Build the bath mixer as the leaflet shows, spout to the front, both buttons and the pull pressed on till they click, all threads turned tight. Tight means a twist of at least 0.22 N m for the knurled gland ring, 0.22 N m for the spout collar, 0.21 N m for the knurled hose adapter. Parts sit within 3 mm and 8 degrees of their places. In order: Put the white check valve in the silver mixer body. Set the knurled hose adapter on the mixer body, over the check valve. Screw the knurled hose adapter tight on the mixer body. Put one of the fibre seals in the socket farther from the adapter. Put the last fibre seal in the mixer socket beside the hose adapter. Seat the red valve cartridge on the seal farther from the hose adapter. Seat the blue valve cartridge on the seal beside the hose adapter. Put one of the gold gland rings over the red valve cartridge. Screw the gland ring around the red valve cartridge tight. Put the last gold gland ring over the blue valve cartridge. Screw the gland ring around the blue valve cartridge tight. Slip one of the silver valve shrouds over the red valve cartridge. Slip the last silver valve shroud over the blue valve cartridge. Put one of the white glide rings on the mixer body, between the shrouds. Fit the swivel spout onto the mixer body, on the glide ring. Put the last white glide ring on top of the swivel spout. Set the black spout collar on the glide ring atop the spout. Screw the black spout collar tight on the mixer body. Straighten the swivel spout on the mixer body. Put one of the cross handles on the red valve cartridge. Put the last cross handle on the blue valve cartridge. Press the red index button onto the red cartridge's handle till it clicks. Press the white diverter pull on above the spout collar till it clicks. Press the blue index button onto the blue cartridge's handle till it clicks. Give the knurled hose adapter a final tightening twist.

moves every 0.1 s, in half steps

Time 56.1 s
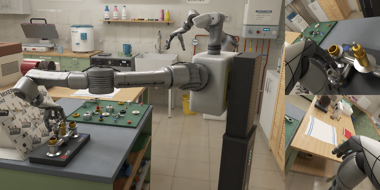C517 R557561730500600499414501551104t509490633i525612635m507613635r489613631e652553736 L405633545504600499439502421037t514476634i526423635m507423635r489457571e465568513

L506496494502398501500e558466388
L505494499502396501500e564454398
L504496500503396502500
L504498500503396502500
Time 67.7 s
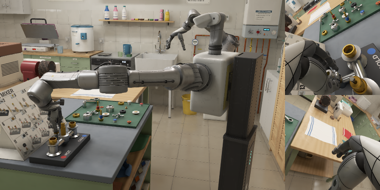C517 R558561730500600499414500551104t509490633i525612635m507613635r489613631e652553736 L406633544502600503493503400021t516468634i526432635m506428635r489453560e480561489

L498498503501602498500t502463484
L500498504499598497500t501472489i498512496m500514494
L501498505499570497500t500490498i499504499m500505499
L501496505499536497500t500501500i500499500m500499500
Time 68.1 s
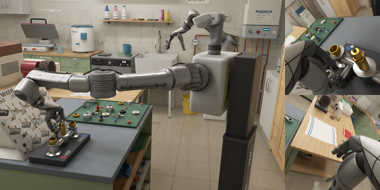C517 R557561730500600499414501551104t509490633i525612635m507613635r489613631e652553736 L406633544504600501439503421023t515470634i526432635m506428635r489453560e468570507

L501498505500514500500
L502498504i500499500m500499500
Lt500499500i500499500m500499500
Lt500501499i500497500m500497500
